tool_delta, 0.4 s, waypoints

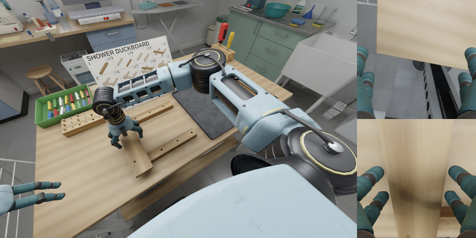R -213 495 275, 0 100 0, 85 0 53, 77, tips 19 -47 131, 19 46 131, -19 46 131, -19 -46 131. L -376 399 13, 0 100 0, 72 0 69, 112, tips 19 66 131, 19 -66 131, -19 -66 131, -19 66 131. Base. Head -32 53. Camera 553, 0 80 61, 100 0 0

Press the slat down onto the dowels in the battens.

R493502475500500500499t500500500i500499500m500499500r500500500 L500500500500500499500 B500499500
